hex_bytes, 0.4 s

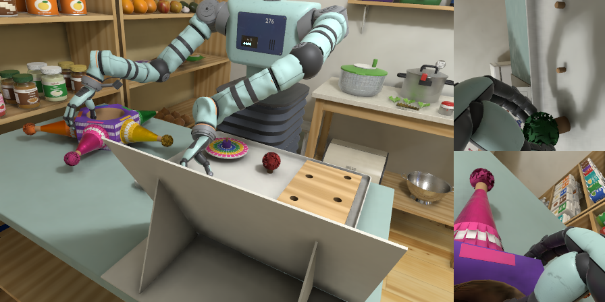R -431 392 903, 0 100 0, -64 0 -77, 48, tips 12 9 105, 18 72 106, 3 67 105. L -37 426 650, 43 74 -52, 77 0 64, 38, tips 13 -14 104, 17 -64 105, 3 -64 105. Base. Camera 470, 3 45 89, 100 -6 0

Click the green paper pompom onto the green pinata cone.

80280480280080080086880183A8007FF7C480080D8038028117F9817800800800C298047E17FC8008177FB7FF8107FC800800800
